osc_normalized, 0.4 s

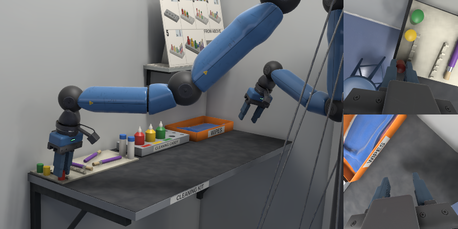R 428 -274 97, 42 0 -91, -52 -82 -24, 50. L 553 572 34, 17 2 -99, 14 -99 0, 20. Base. Camera -567 1476 517, 61 -77 -21, -78 -63 5

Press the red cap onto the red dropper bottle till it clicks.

[0.000, 0.000, 0.000, 0.000, 0.000, 0.000, -0.06, 0.010, -0.121, 0.269, 0.000, 0.000, 0.000, 1.00, 0.000, 0.000, 0.000]
